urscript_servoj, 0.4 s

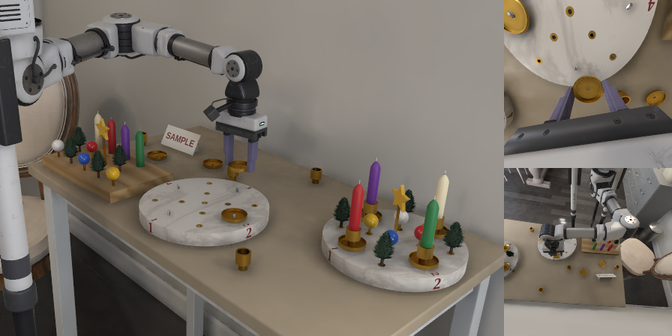R joints -17 96 92 110 85 85 87, 610 -290 87, 0 -1 -100, 0 100 -1, 53. Torso joints 616. Base. Camera -397 -1040 575, 76 54 -37, 59 -80 5
servoj([-0.2997, 1.6795, 1.6107, 1.9271, 1.4879, 1.4875, 1.5195])
rq_move(133)
set_torso([0.616])
set_base([0.000, 0.000, 0.0000])

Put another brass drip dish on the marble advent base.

servoj([-0.2421, 1.6566, 1.6489, 1.9619, 1.5239, 1.4562, 1.4289])
rq_move(156)
set_base([0.000, 0.000, -0.0001])
